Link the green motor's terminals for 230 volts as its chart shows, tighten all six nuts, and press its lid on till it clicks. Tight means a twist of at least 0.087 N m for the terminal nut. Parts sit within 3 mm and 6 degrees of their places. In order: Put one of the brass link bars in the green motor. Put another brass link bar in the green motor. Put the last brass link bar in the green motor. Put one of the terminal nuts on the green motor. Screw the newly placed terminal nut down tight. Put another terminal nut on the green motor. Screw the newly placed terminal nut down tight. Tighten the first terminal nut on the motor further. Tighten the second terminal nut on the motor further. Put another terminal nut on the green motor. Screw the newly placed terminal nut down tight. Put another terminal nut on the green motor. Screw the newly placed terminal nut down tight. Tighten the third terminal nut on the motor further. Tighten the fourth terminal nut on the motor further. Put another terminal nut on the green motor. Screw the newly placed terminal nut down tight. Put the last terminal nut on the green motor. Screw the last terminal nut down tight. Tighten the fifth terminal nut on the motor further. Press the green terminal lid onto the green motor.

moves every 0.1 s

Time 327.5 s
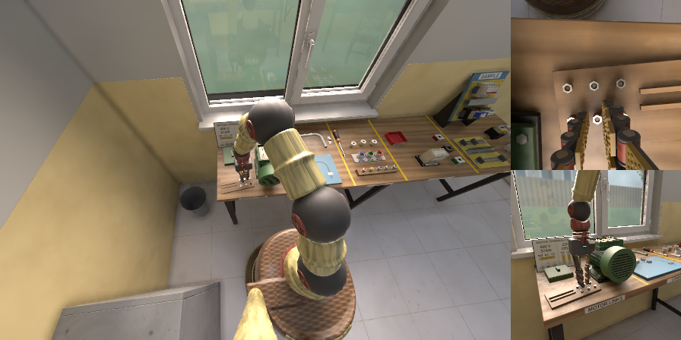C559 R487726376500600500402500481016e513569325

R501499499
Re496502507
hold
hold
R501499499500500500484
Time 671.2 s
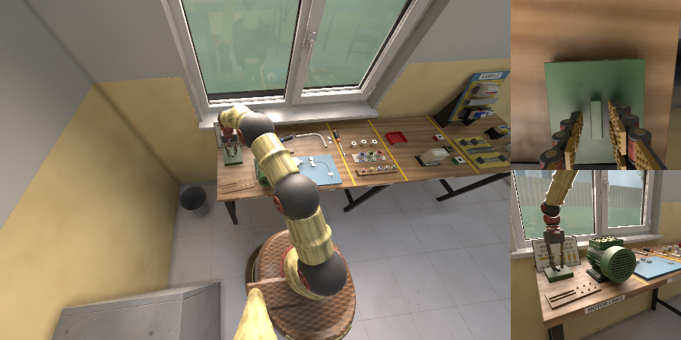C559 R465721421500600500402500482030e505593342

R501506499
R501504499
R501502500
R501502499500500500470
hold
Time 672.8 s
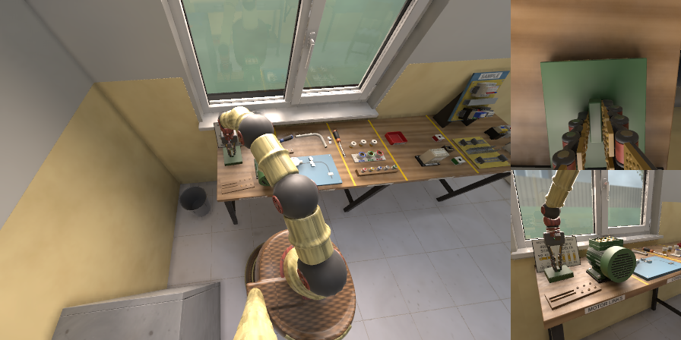C559 R465723421500600500402500482013e505595343

R501478498
R501461500500499500500
R502450499500496500500
R504440498500492500500
R507434497500487500500
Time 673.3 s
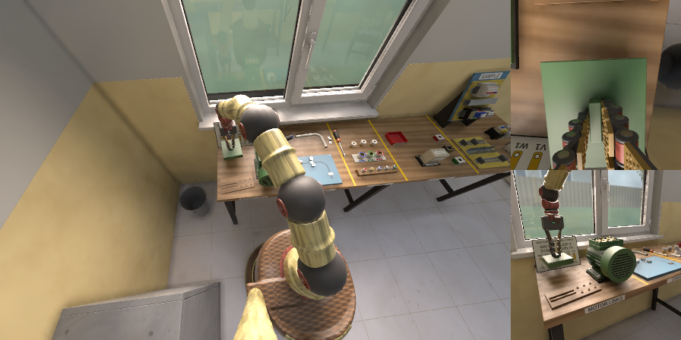C559 R466701420500600500403500474013e507583338

R514432494499482500500
R522434491499477500500
R533441487499471500500
R541447483500465500500
R550457479500460500500
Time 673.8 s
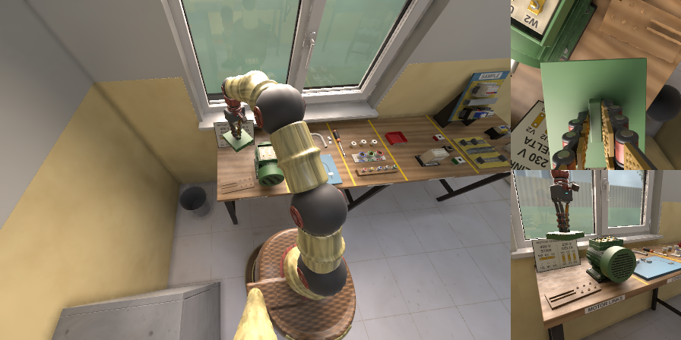C559 R481672414499600501428500431013e518562326

R555465477499457500500
R559477475499458500500
R560486475499461499500
R557496476499466499500
R551501479500472499500
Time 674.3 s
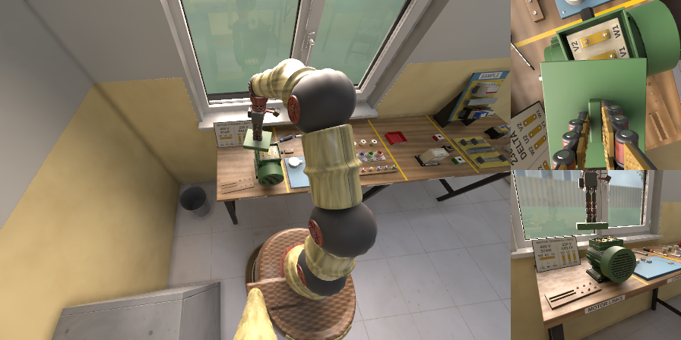C559 R509664403499600500488500401013e533547314

R543508482500477499500
R534511486500482499500
R522513490499488500500
R513512494500493500500
R506507497
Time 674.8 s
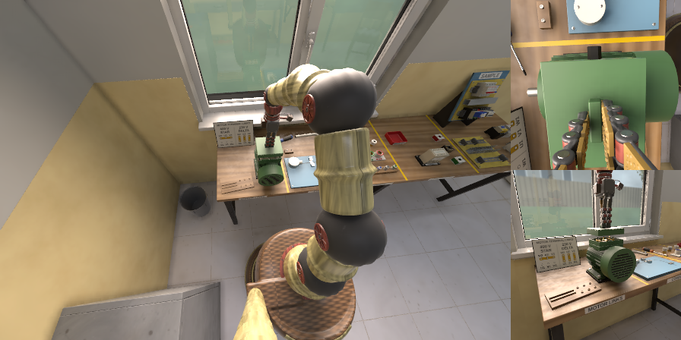C559 R521671398500600500512500401013e538545311

Re498500508
R501497499500500500500
R501497499
R501499499
R501503499
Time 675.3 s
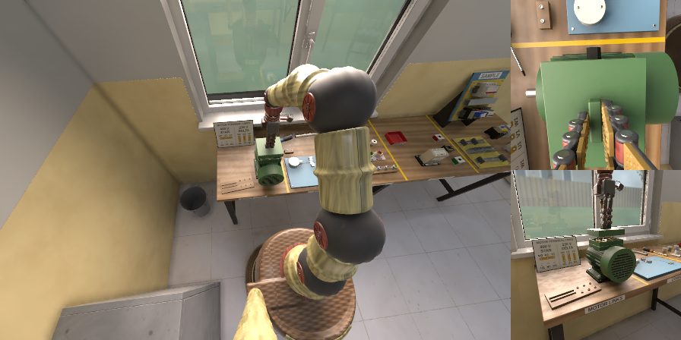C559 R522671398500600500512500401013e539545311

R501506499
R501508499
R501508499
R501507499
R501506499
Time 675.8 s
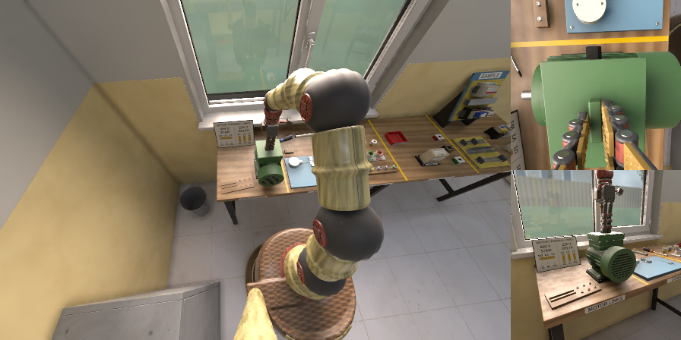C559 R522676398500600500512500401013e538547313

R502504499
R502503498
R501501500501500500500
R501500499
hold
hold
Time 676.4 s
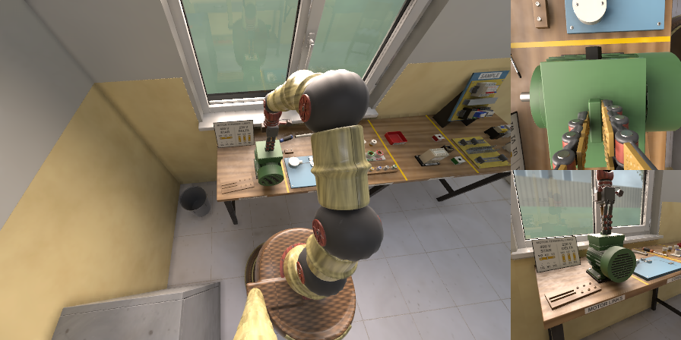C559 R522678398500600500512500401013e538547314

R501502499
R501505499
R501507499
R501509499
R501511499
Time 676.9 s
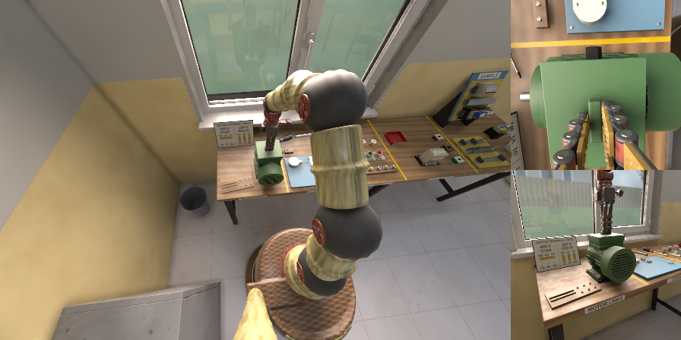C559 R521678399500600500512500401013e538548316

R501513499
R501514499
R501515499
hold
hold
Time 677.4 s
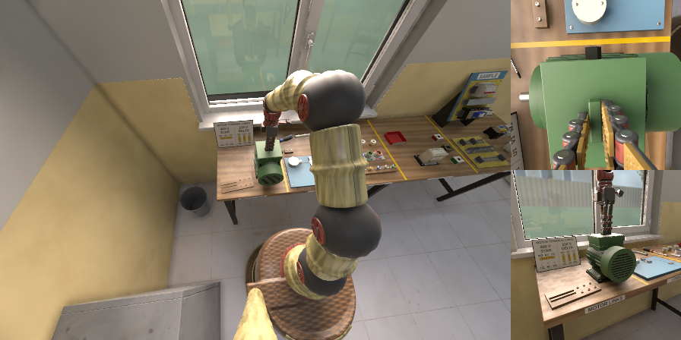C558 R521678400500600500512500401013e537549318

R501510499
R501507499
R501503499
R501501499
R501499500
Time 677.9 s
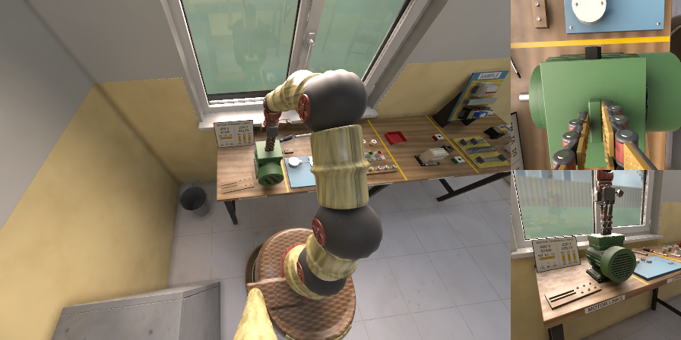C559 R522678399500600500512500401013e538548315

R501497500
hold
R501496500
hold
hold
R501497500500500500519
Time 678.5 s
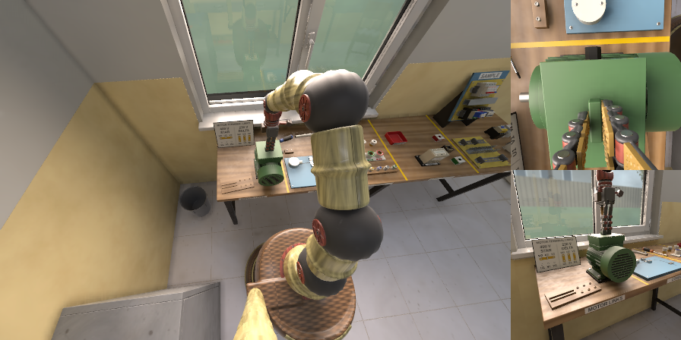C559 R522678398501600500512500401013e538547314

hold
hold
hold
hold
R501498498
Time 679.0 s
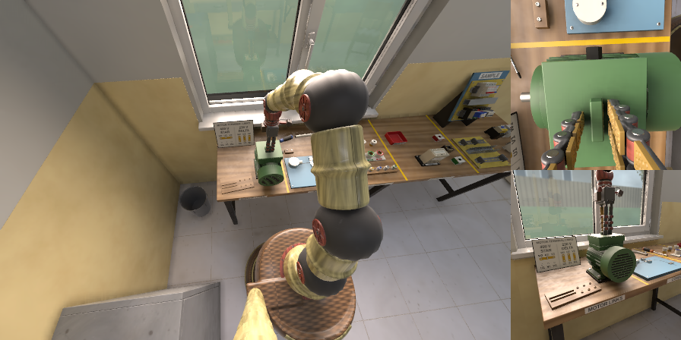C559 R522678398501600500512500401032e538547314

hold
hold
hold
hold
R501488499
R501477499
